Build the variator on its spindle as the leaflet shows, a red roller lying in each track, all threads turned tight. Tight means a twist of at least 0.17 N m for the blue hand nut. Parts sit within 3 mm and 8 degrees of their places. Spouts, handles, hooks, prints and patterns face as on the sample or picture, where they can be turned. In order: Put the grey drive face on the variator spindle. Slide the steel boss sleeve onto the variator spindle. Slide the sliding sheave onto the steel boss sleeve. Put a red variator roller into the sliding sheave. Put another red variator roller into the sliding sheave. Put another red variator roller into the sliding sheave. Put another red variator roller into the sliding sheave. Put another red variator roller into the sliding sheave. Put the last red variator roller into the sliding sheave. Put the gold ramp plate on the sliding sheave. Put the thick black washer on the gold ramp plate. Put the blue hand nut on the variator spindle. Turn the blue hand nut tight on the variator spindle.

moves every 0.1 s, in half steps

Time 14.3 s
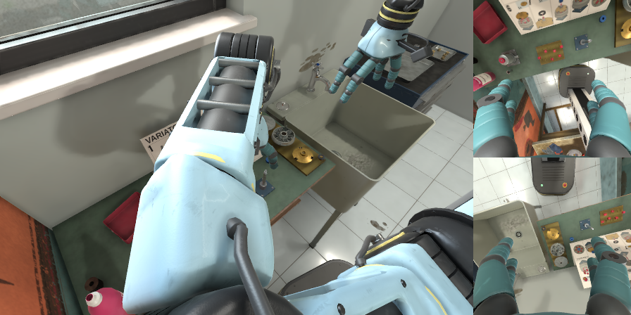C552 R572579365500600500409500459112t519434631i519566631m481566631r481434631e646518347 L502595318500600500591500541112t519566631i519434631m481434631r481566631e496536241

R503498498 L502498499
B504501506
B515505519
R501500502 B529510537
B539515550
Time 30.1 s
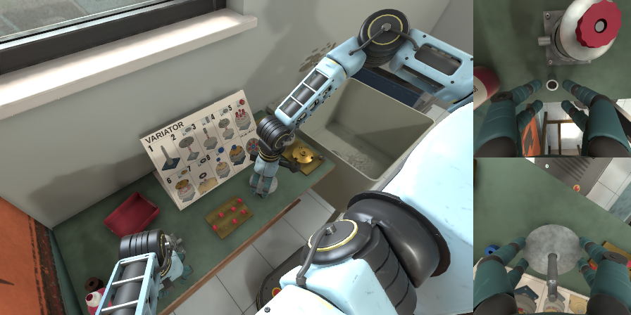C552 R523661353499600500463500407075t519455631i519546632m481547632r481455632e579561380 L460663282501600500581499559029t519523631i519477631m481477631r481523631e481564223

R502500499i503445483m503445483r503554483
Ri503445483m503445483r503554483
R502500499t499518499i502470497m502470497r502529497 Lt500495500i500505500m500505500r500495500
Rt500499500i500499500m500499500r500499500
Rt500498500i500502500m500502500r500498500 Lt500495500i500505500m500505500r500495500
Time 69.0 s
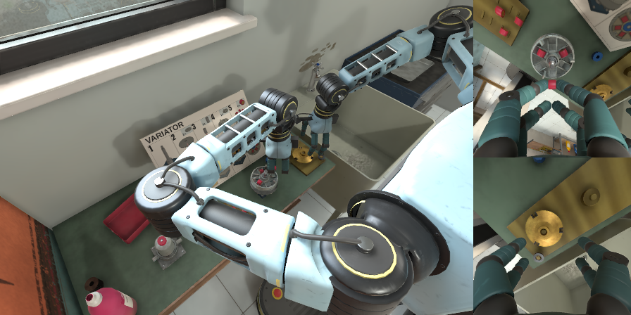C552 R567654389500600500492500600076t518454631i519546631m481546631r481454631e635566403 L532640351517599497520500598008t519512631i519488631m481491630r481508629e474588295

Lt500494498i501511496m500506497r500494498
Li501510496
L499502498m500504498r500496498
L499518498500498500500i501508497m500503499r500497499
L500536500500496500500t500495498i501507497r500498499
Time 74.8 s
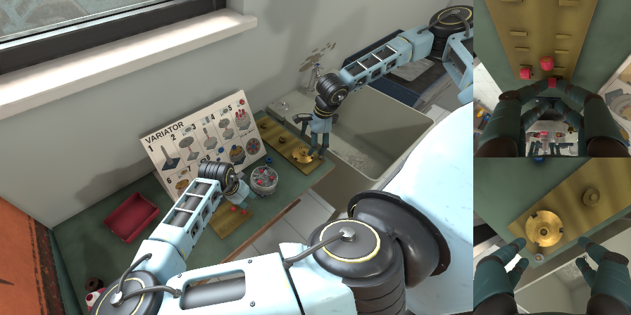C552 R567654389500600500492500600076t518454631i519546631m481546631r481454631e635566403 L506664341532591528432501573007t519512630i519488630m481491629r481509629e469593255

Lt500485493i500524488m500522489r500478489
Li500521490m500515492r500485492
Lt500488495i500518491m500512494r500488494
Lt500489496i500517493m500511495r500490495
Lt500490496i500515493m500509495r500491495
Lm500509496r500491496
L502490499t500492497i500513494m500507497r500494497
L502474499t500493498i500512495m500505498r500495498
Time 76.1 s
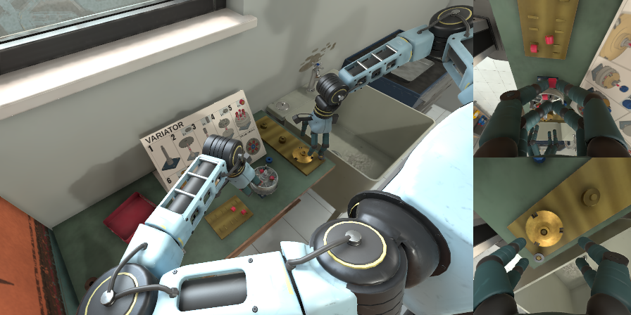C552 R567654389500600500492500600076t518454631i519546631m481546631r481454631e635566403 L508645343525593525429500571007t519512631i519488631m481493629r481507629e467589257

L561416547484492514500e494484613
L577438562484492514500t500497499i500504498m500499500r500501500
L587450570484492514500t500498499i500503499m500498500r500501501
L586468568486492513500i500502499m500497500r500502501
L574492556490494511500i500503499
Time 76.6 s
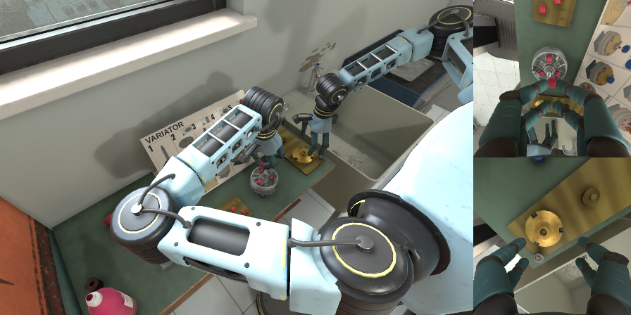C552 R567654389500600500492500600076t518454631i519546631m481546631r481454631e635566403 L522633355516597516426501567008t519512631i519488631m481491630r481509630e469586284

L555518539493496508500t500496499i500506498m500502499r500498499
L531534521t500494498i500510496m500506498r500494497
L514534507499498503500t500493497i500512495m500508497r500492496
L504522500m500506498r500494498
Lt500494498i500510497m500504499r500496499
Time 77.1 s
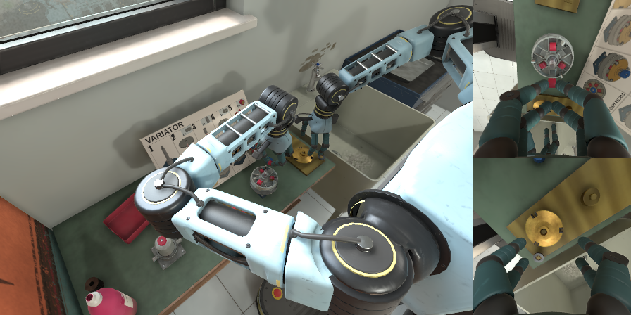C552 R567654389500600500492500600076t518454631i519546631m481546631r481454631e635566403 L529639360511599513424500565007t519511630i519488631m481494629r481506629e474588294

Lt500495498i500509496m500503499r500497499
Li500509497
Lt500496499i500507498m500501500r500499500
L499502498t500497499i500505498m500499500r500501500
L500518500t500498499
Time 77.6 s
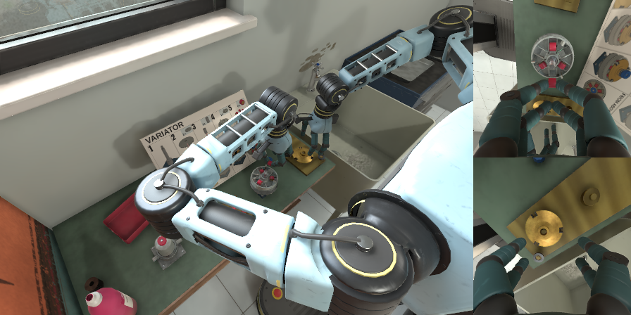C552 R567654389500600500492500600076t518454631i519546631m481546631r481454631e635566403 L529639360511599513424500565008t519512631i519488631m481493629r481507629e474589294

L500536500t500498500i500504499m500498501r500502501
L502544499i500503499
L502544499t500496499i500506498m500501500r500499500
L501538497t500497499i500505498m500501500r500499500
L501532497i500504499m500500499r500501500
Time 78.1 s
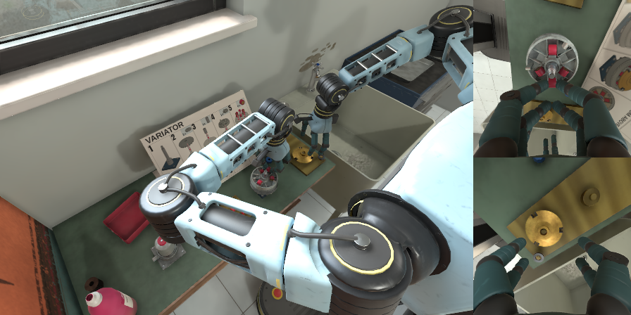C552 R567654389500600500492500600076t518454631i519546631m481546631r481454631e635566403 L529648360511599513424500565008t519512631i519488631m481492630r481508630e474592294

L501526497t500498499i500503499m500498500
L501520497t500499499i500502499m500499500
Lt500499500i500501500r500499500
Lt500501500i500499500r500500499
Lt500503500i500497500m500498500r500502500
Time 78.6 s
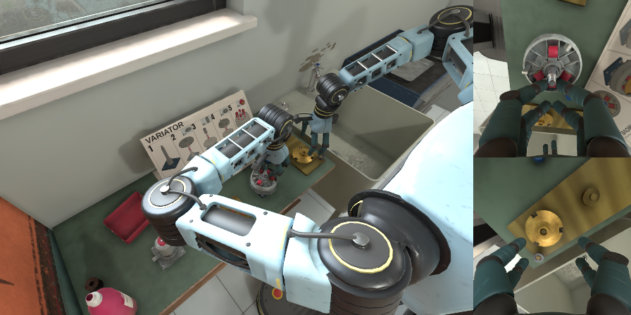C552 R567654389500600500492500600076t518454631i519546631m481546631r481454631e635566403 L529651360511599513424500565009t519513631i519487632m481491630r481509630e475594294

Lt500504500i500497500m500497500r500503500
L499500498i500497500
Lr500502500
Li500497500
Lt500503501
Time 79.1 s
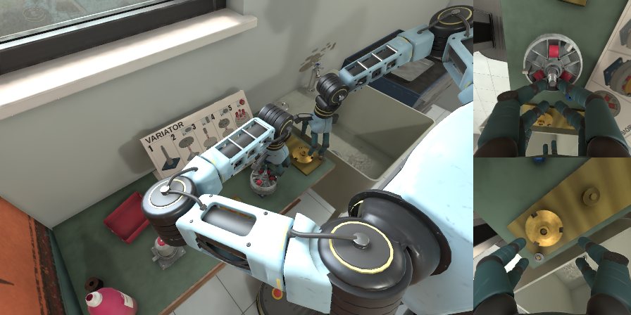C552 R567654389500600500492500600076t518454631i519546631m481546631r481454631e635566403 L529651360511599513424500565013t519514631i519485631m481488630r481512630e475594294

Lt500504501i500497500
hold
Lt500504501i500497501
Lt500504501
Lt500504501i500497501
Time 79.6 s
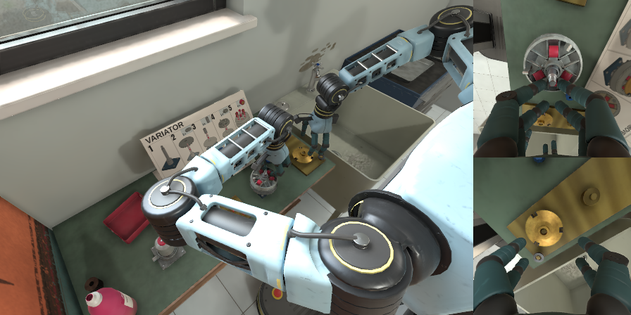C552 R567654389500600500492500600076t518454631i519546631m481546631r481454631e635566403 L529651360511599513424500565015t519515631i519484631m481488630r481512630e475594294

Lt500504501
Lt500505501
L499488498
L498470495t500507501i500496501m500498500r500502500
L494448492i500496501
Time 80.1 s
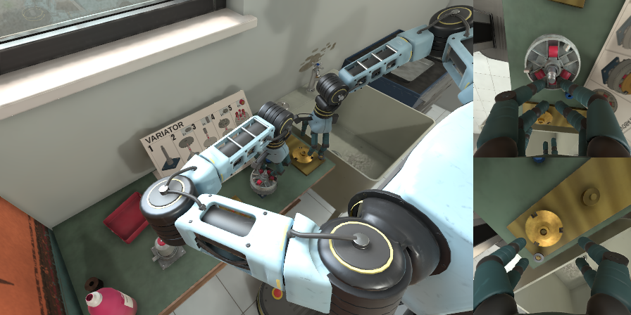C552 R567654389500600500492500600076t518454631i519546631m481546631r481454631e635566403 L529648360511599513424500565023t519521632i519482632m481487630r481513630e474593293

L492432486500502500500t500501500i500499500m500497500r500503500
L478430466502504499500t500497500i500501500m500497501r500503501
L462440440501508497500t500496499m500497501r500503501
L447466417501512497500i500502499
L436496404501514497500
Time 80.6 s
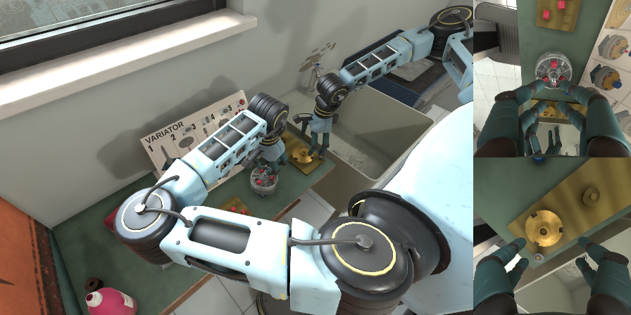C552 R567654389500600500492500600076t518454631i519546631m481546631r481454631e635566403 L522637350513598514427500569020t519518631i519482631m481484631r481516631e469588284

L436532404501514497500t500499500e478492374
L441560410501514497500m500499500e487496376
L452580423501514497500
L463590438501512497500
L475582459500508500500
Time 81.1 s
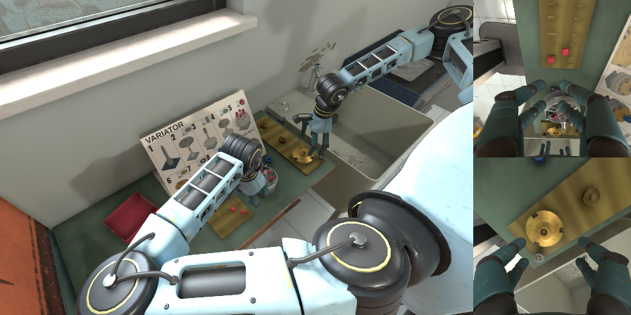C552 R567654389500600500492500600076t518454631i519546631m481546631r481454631e635566403 L511650334516598514434500575018t519517631i519483631m481483631r481516631e467587260

L487566477
L495540489
L500520496
hold
hold
hold
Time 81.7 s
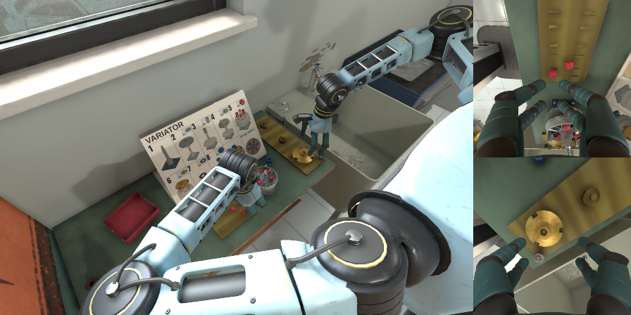C552 R567654389500600500492500600076t518454631i519546631m481546631r481454631e635566403 L510657332516598514435500576018t519517631i519483631m481483631r481516631e468590257

L503512501500504500500
L503526501500506500500
L503534501500506500500
L502532499
L502524499
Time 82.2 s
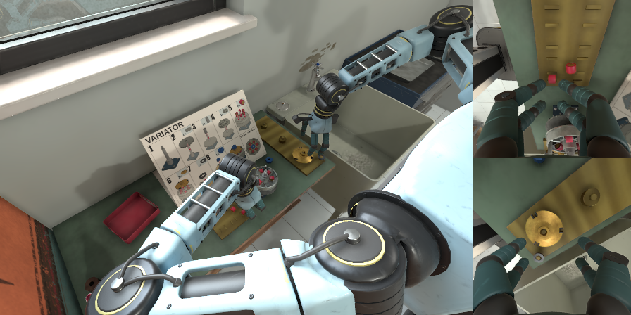C552 R567654389500600500492500600076t518454631i519546631m481546631r481454631e635566403 L510663332517598513437501578018t519517631i519483631m481483631r481516631e468592258

L502518499
hold
hold
hold
Lt500495500i500504500m500504500r500496500
hold
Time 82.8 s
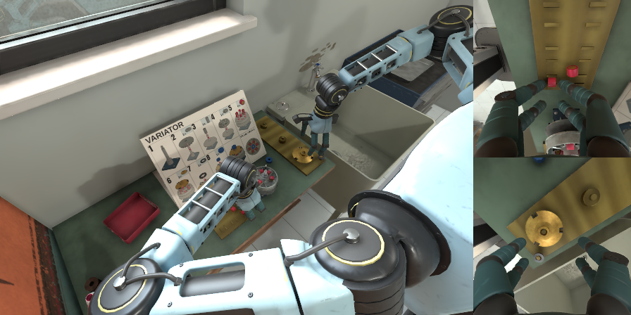C552 R567654389500600500492500600076t518454631i519546631m481546631r481454631e635566403 L510665332516598513437500578017t519516631i519483631m481483631r481516631e468592259

hold
Lt500497499i500505499m500505499r500495499
Lt500489495i500516493m500516493r500484493
Lt500483492i500525487m500525487r500475487
Lt500484492r500479488
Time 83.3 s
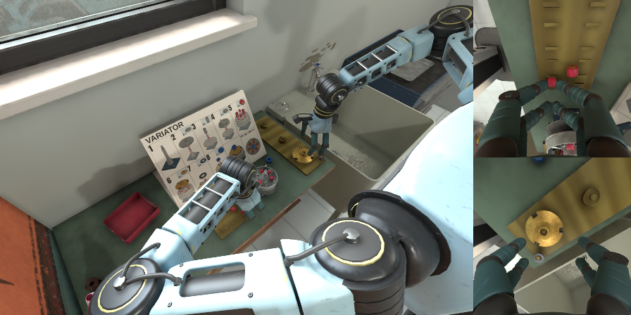C552 R567654389500600500492500600076t518454631i519546631m481546631r481454631e635566403 L510665332516598513437500578006t519511630i519488630m481494628r481505628e468592258

Lt500486494i500521489m500515492r500485492
Lt500488494i500519490m500513493r500487493
Lt500489495i500518491m500512494r500488494
Lt500490496i500517492m500511495r500489495
L502490499i500516493m500510495r500490495
L502474499500502500500
L503446501501514502500t500491497i500515494m500509496r500491496
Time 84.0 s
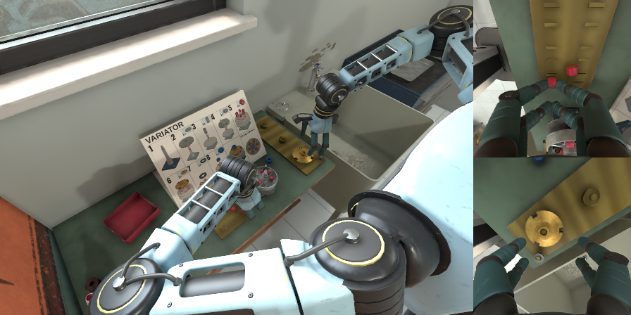C552 R567654389500600500492500600076t518454631i519546631m481546631r481454631e635566403 L510664332516598513437500578006t519511630i519488630m481494628r481505628e468592258

L504420505499534503500i500514494m500508496r500492496
L512404517498554505500t500492497m500507497r500493497
L522404534498570505500t500493497i500512495m500505497r500495497
L533416553498578505500t500494498i500509497m500503499r500497499e498482596
L543434570498580505500t500495498i500508497m500502499r500498499e507486620
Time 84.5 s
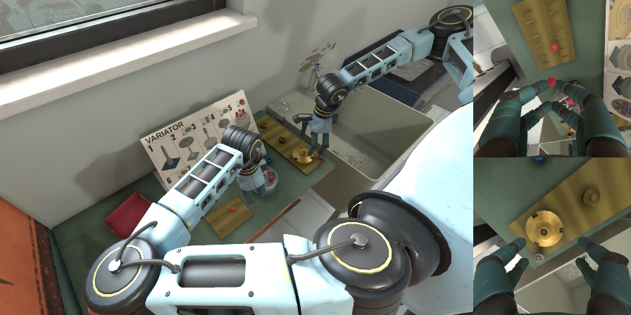C552 R567654389500600500492500600076t518454631i519546631m481546631r481454631e635566403 L513646337517598506470499595007t519511630i519488630m481493628r481506628e467588267

L549448579498576505500t500496498i500507497m500501499r500499499e514484628
L550458581499568507500t500496499m500501500r500499500
L542472567500554504500t500497499i500506498
L530492546502536504500t500494498i500509497m500504499r500496499
L518506525
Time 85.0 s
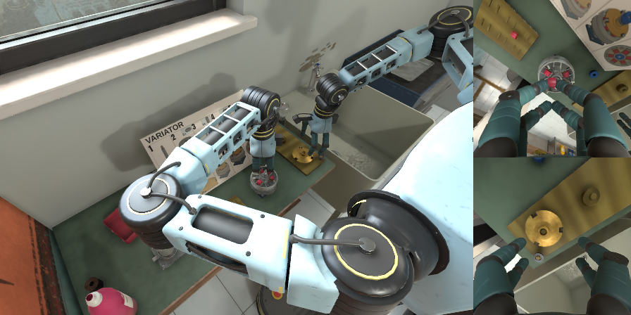C552 R567654389500600500492500600076t518454631i519546631m481546631r481454631e635566403 L521638351514599497513501599007t519512631i519488630m481493629r481507629e471585290

L509508509503508501500t500494498i500508497m500503499r500497499
L503506501t500496499i500506498m500501500r500499500
Lt500497499i500505498m500499500r500501500
Lt500498500i500504499m500498501r500502501
Li500503499m500498501r500502501
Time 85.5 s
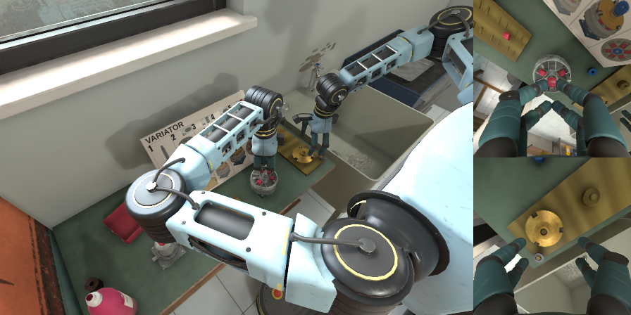C552 R567654389500600500492500600076t518454631i519546631m481546631r481454631e635566403 L522639353514599498519500598008t519511631i519488631m481492629r481507629e472586292

L501502497t500499499i500502499m500497501r500503501
L499516498
L499534498t500499499
L499544498
L501544497t500495499i500506498m500504499r500496499
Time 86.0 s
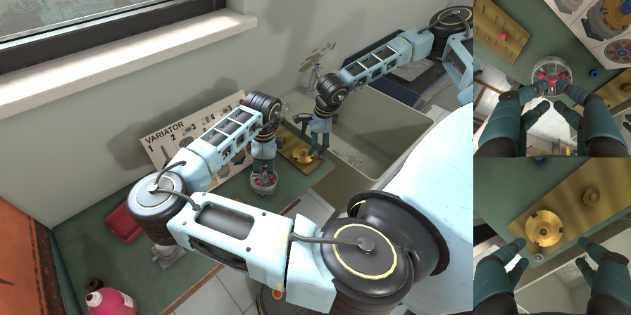C552 R567654389500600500492500600076t518454631i519546631m481546631r481454631e635566403 L522644353514599498519500598009t519512631i519487631m481489630r481510630e472588291

L501538497t500492498i500511496m500509497r500492497
L504532498t500492497m500509496r500491496
L502526499t500495498i500509497m500504498r500496498
L502518499t500497499i500506498m500501499r500499499
L499512498t500499500i500502499m500501500r500499500
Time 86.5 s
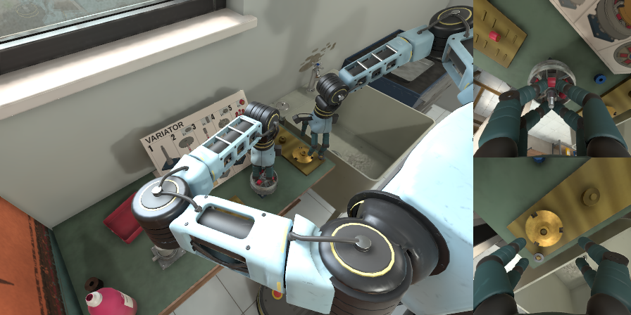C552 R567654389500600500492500600076t518454631i519546631m481546631r481454631e635566403 L522650354514599498519500598007t519511631i519487631m481493629r481506629e473590291

Lt500501500i500499500m500499500r500501500
Lt500503500i500497500m500497500r500503500
L501500497t500504500i500496500m500496500r500504500
hold
hold
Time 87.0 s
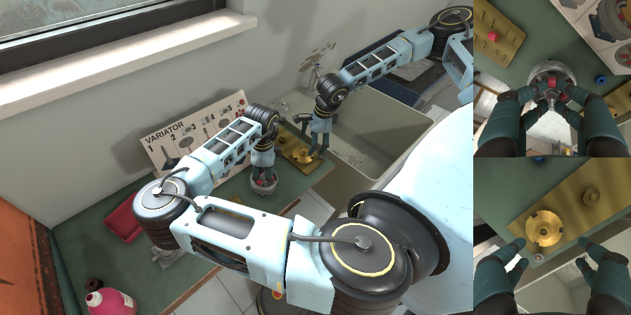C552 R567654389500600500492500600076t518454631i519546631m481546631r481454631e635566403 L522651353514599498519500598010t519513630i519486630m481490629r481510629e473591291

Lt500503501i500496501
Lt500503501i500495501
Lt500504501
Li500494501
Lt500505501i500494502
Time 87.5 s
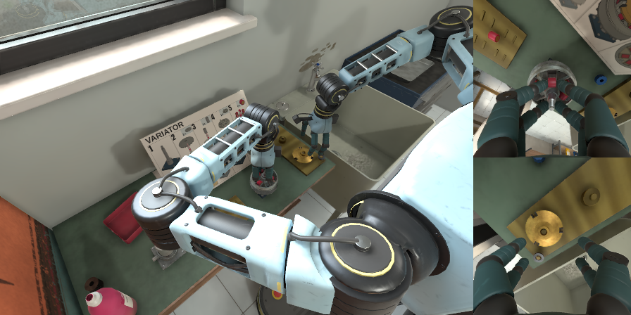C552 R567654389500600500492500600076t518454631i519546631m481546631r481454631e635566403 L522651353514599498519500598011t519513631i519486630m481489629r481511629e473591291

Li500493502
hold
Li500492502
Lt500505501
L504486498t500505502i500491503
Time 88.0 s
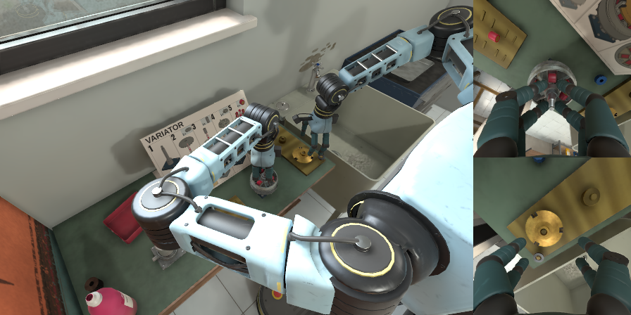C552 R567654389500600500492500600076t518454631i519546631m481546631r481454631e635566403 L522651353514599498519500598012t519514630i519486630m481489629r481511629e473591291

L505468498t500508502i500489503m500497501r500503501
L502446495499504498500i500489503m500496501r500505501
L494430487499508498500t500503500i500497500m500495501
L474430468499518498500t500498499i500505499m500496501r500504501
L454442442498528496500t500496499i500507499
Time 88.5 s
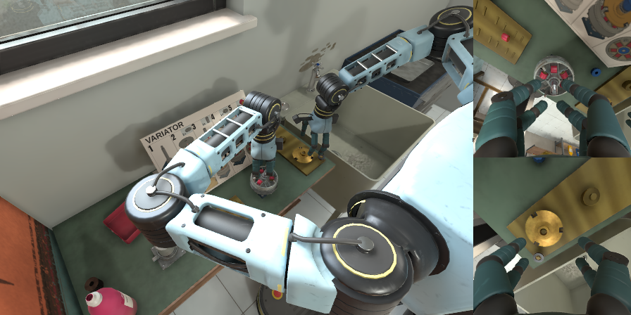C552 R567654389500600500492500600076t518454631i519546631m481546631r481454631e635566403 L521641352514599497523500597027t519521632i519477632m481485630r481515630e471586289

L436468423498538496500
L429498418498544495500
L431530422496546495500
L436554428496546495500
L445574437496544495500r500501500
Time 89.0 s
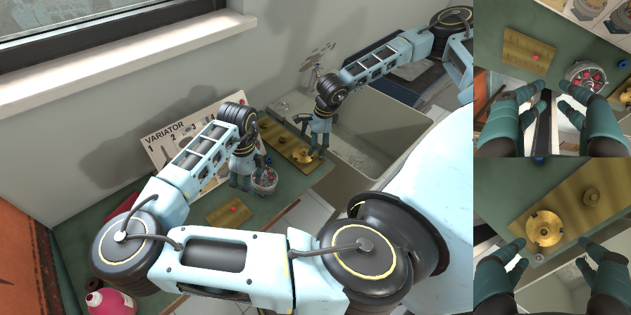C552 R567654389500600500492500600076t518454631i519546631m481546631r481454631e635566403 L508641336516598491550499586019t519517631i519482631m481483631r481516631e467585272

L454588446496542495500
L469584461497532497500
L483568477497522499500
L495544489
hold
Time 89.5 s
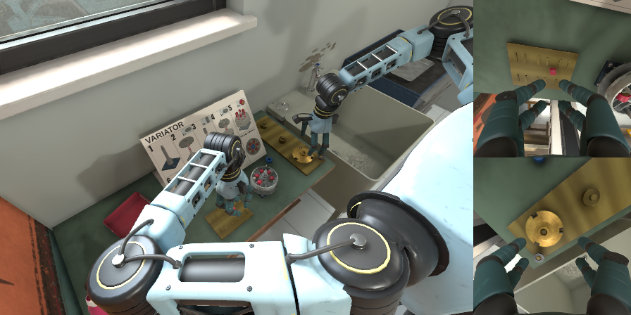C552 R567654389500600500492500600076t518454631i519546631m481546631r481454631e635566403 L501656329516598486568500573019t519517631i519482631m481483631r481517631e467589266

hold
hold
hold
L501512502501496502500
L502526504501494502500
